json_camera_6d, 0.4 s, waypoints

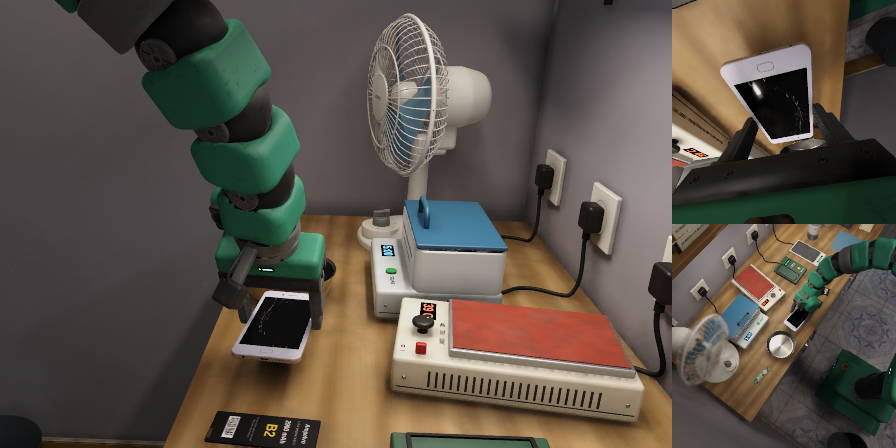R -66 109 713, 4 73 68, -99 -7 12, 77. Camera 405, 3 -94 -34
{"arm": {"position": [-0.066, 0.109, 0.713], "rotation": [-0.136, 0.682, -0.718, -0.990, -0.067, 0.124], "gripper": 0.077}}

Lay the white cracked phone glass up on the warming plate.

{"arm": {"position": [0.000, 0.064, 0.690], "rotation": [-0.519, 0.630, -0.577, -0.829, -0.209, 0.518], "gripper": 0.067}}
